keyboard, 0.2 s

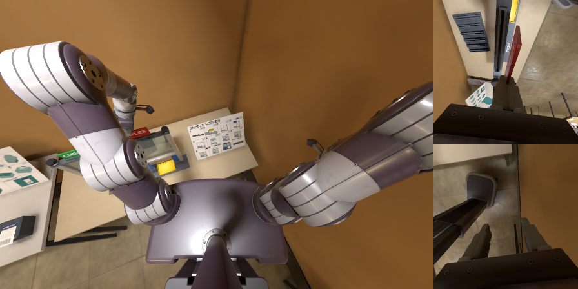R 372 604 172, -4 100 -5, 91 6 40, 59. L -396 539 348, -40 90 -14, 32 0 -95, 4. Base. Head 0 62. Camera 1830, 0 88 47, 100 0 0

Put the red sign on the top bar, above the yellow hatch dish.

R> w1 L> f1 w2 x4
